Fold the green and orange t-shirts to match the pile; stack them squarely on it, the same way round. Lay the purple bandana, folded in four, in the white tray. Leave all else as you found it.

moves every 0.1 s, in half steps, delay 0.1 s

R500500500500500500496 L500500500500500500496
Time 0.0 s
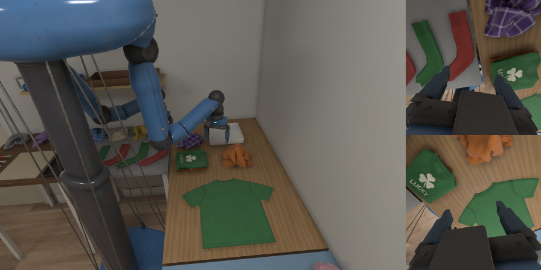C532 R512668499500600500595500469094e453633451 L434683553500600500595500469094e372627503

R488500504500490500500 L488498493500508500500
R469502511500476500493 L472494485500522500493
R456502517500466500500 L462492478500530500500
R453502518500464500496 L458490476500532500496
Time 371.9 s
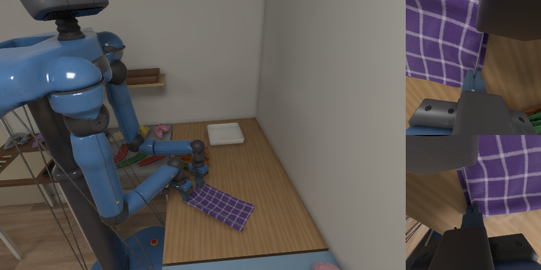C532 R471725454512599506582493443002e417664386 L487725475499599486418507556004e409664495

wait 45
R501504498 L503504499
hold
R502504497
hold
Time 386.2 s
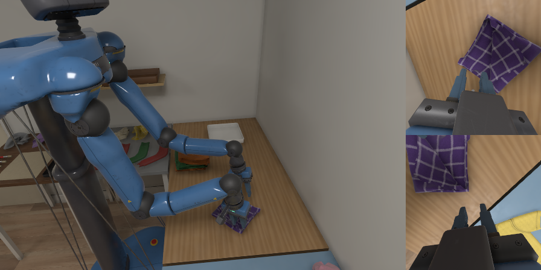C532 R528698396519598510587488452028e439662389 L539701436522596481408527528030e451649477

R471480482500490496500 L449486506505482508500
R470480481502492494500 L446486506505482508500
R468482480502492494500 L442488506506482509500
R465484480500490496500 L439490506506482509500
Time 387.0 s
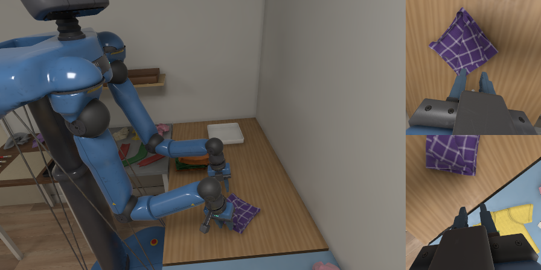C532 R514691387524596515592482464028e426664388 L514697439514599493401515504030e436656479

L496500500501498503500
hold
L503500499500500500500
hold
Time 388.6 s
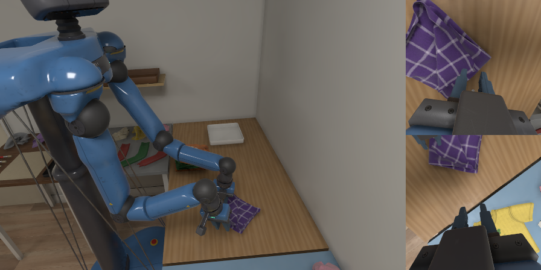C532 R513691386525596515592482465028e425664389 L513718436488599503402488516027e450647471

L500522500
L500520500
L500518500
L500510500
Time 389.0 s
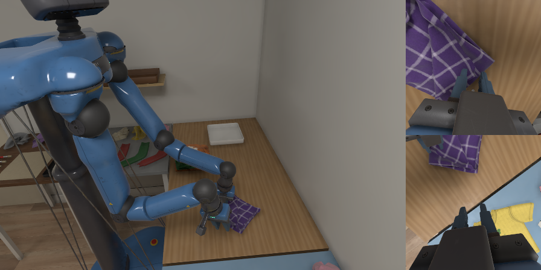C532 R513690386525596515592482465028e425664389 L513723436488599502402488515027e451646471

hold
L500500500
L500500500500500500497
hold
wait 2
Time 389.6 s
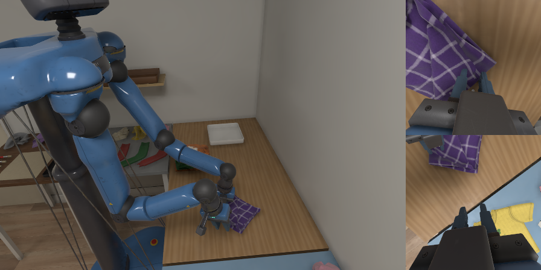C532 R513690386525596515592482465028e425664389 L513724436488599502402488515027e451646471

hold
hold
L500500500500500500497
hold
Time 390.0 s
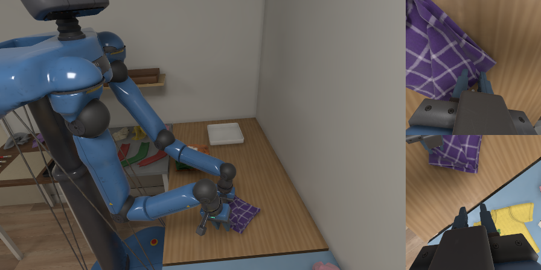C532 R513690386525596515592482465028e425664389 L513724436488599502402488515021e451646471

hold
hold
L500498500500500500497
L500498500500500500496
L501500498
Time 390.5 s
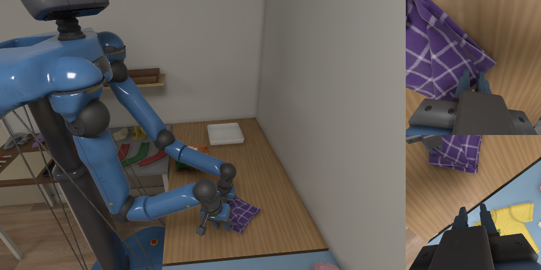C532 R513690386525596515592482465028e425664389 L513724436488599502402488515018e451646471

L501500498500500500503
hold
hold
L502500501500500500496
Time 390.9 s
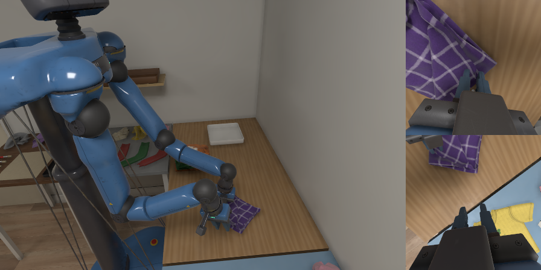C532 R513690386525596515592482465028e425664389 L513724435488599502402488515017e452646470

hold
hold
hold
hold
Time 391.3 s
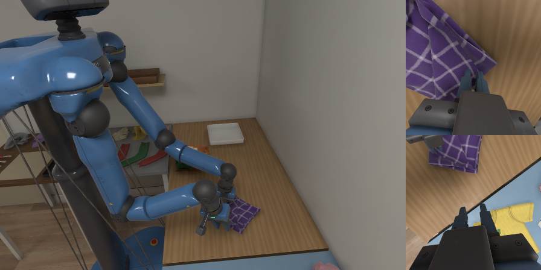C532 R513690386525596515592482465028e425664389 L514724436488599502402488515013e452646470

L500498500
L500498500500500500494
L501500498500500500494
L503500499500500500495
hold
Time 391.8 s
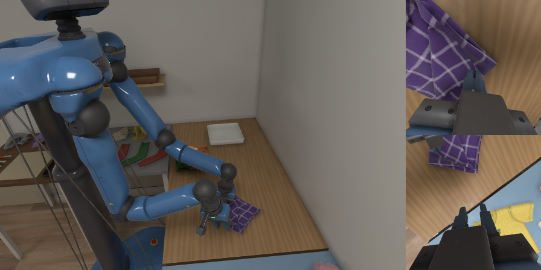C532 R513690386525596515592482465028e425664389 L514724435488599502402488515002e452646470

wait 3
L500500500
L503500499
hold
L503494499
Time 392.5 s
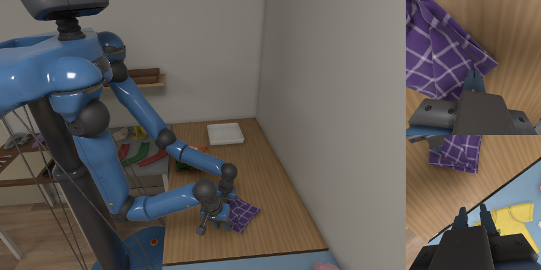C532 R513690386525596515592482465028e425664389 L514724435488599502402488515002e453645470

L503488499499500497500
L504484500499500494500
L504482500500500493500
L506480499500500493500
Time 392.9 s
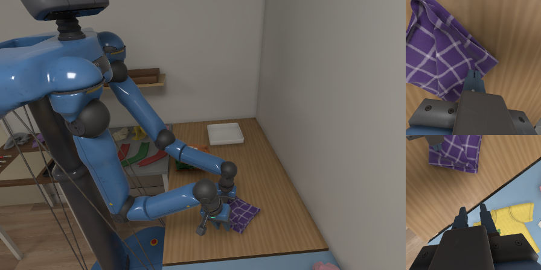C532 R513691386525596515592482465028e425664389 L515721435491600502402490515002e452646471

L506482499499500494500
L506482499499500494500
L507482500499500494500
L506488499
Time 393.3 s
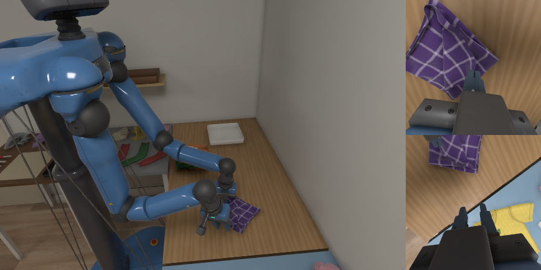C532 R513691386525596515592482465028e425664389 L517716435496600501401496516002e449648472

hold
L500498500
hold
hold
L504488498499500494500
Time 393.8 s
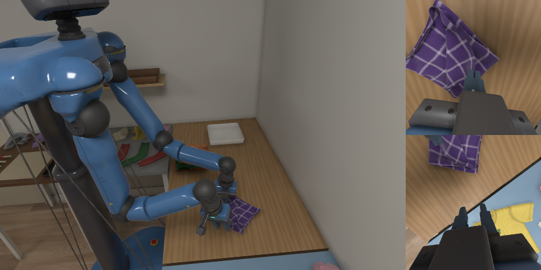C532 R513690386525596515592482465028e425664389 L517716435496600501401496516002e449648472

L511478498496500491500
L515476495496500491500
L518476495498500492500
L521480497498500492500
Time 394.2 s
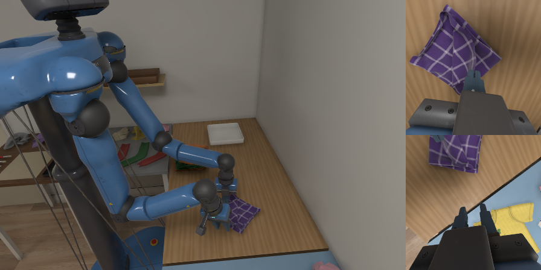C532 R513690386525596515592482465028e425664389 L520711434503600499401503516002e448649472

L523484498496500491500
L527486495496500491500
L529488495496500491500
L533490497495500490500
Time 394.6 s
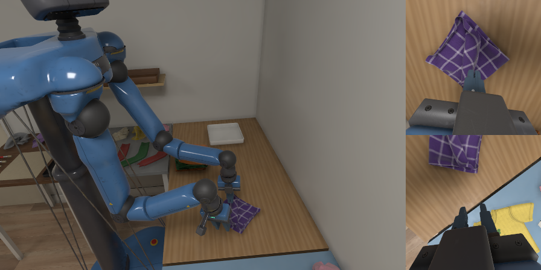C532 R513690386525596515592482465028e425664389 L525708433508600497402509515002e449648472

L535492496495500490500
L535494496495500490500
L537496497496500488500
L536502499496500488500
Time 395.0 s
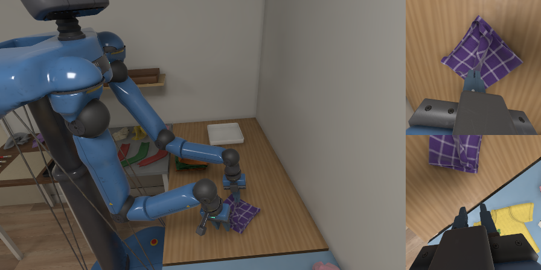C532 R513690386525596515592482465028e425664389 L534706433517598493403518515002e452646472

L535508501495500490500
L537514502495500490500
R500500500 L537520502496500488500
L532524501496500488500
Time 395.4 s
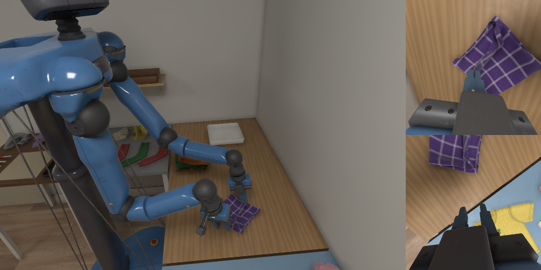C532 R513690386525596515592482465028e425664389 L541709433524597490404525514002e454645472

L528522501495500490500
L526520500495500490500
L522520499496500491500
L519522500496500491500
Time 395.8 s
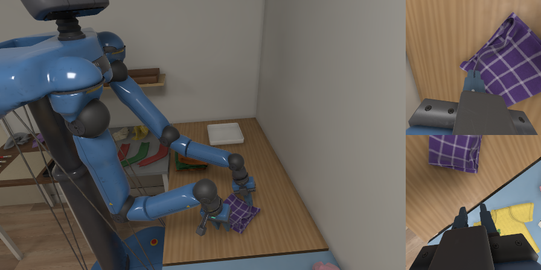C532 R513691386525596515592482465028e425664389 L547714433531594487407533513002e457643472

L518520502496500491500
L515520502496500491500
L512520500495500492500
L504512500
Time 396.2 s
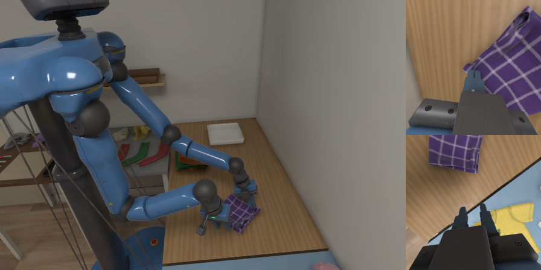C532 R513691386525596515592482465028e425664389 L551719433537591484409539513002e459641472

L500502500499500497500
hold
hold
L500500500
